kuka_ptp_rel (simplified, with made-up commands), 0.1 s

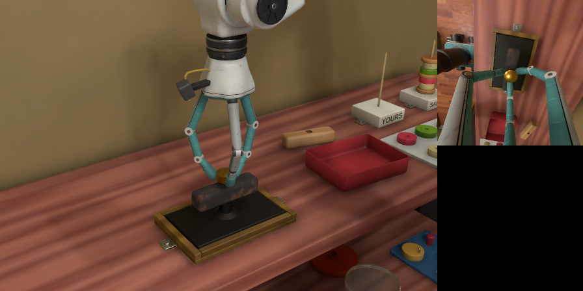R joints 130 8 -111 108 120 -68 111, 483 99 94, 0 0 -100, 91 -41 0, 26, tips 0 -19 199, 18 11 199, -16 9 199. Torso joints 291. Camera -106 564 526, 71 -54 -45, -61 -79 0

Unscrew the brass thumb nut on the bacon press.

PTP_REL {A1 -1.40, A2 0.46, A3 1.34, A4 0.00, A5 -1.32, A6 -1.35, A7 -10.75}
GRIP(11.0)
